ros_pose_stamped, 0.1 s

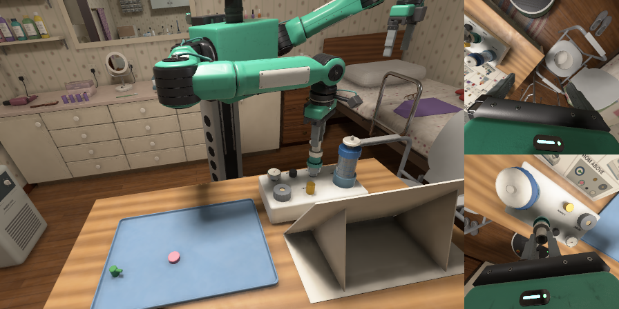R 567 -119 207, 0 1 -100, 19 -98 -1, 22. L 597 213 414, 0 0 -100, 0 100 0, 110. Base. Camera 927 -697 579, -69 49 -53, 62 78 -8
right_pose: {position: {x: 0.5670, y: -0.1194, z: 0.2065}, orientation: {x: -0.995, y: -0.098, z: -0.001, w: 0.003}}
right_gripper: {position: 0.0224}
left_pose: {position: {x: 0.5970, y: 0.2132, z: 0.4141}, orientation: {x: 0.000, y: -1.000, z: 0.000, w: 0.001}}
left_gripper: {position: 0.1100}
base: {forward: 0.0000, left: 0.0000, turn_left: 0.000}

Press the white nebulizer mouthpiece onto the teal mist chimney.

right_pose: {position: {x: 0.5671, y: -0.1194, z: 0.2070}, orientation: {x: -0.995, y: -0.098, z: 0.000, w: 0.003}}
right_gripper: {position: 0.0112}
left_pose: {position: {x: 0.5971, y: 0.2132, z: 0.4138}, orientation: {x: 0.000, y: -1.000, z: 0.000, w: 0.000}}
base: {forward: -0.0001, left: 0.0000, turn_left: 0.000}
